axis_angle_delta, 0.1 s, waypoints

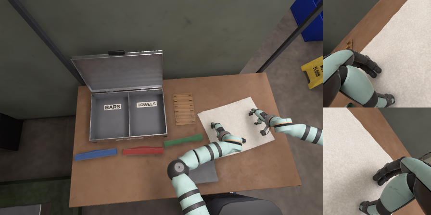R 598 -158 865, -1 0 -100, 97 23 -1, 44, tips 13 11 104, 18 68 105, 4 68 105. L 542 71 864, 1 0 -100, -97 -23 -1, 44, tips 12 -11 104, 18 -67 105, 4 -67 105. Base. Camera 339 402 1891, 34 -4 -94, -9 -100 0

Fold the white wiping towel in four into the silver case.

right position: 0.0 0.0 -0.4; rotation: 0.07 -0.71 0.70 0.1; gripper: 4.4; thumb: 0.0 0.0 0.0; index: 0.0 0.0 0.0; middle: 0.0 0.0 0.0
left position: 0.0 0.0 -0.4; rotation: -0.09 0.18 -0.98 0.2; gripper: 4.4; thumb: 0.0 0.0 0.0; index: 0.0 -0.1 0.0; middle: 0.0 0.0 0.0
base: 0.1 0.0 0.0
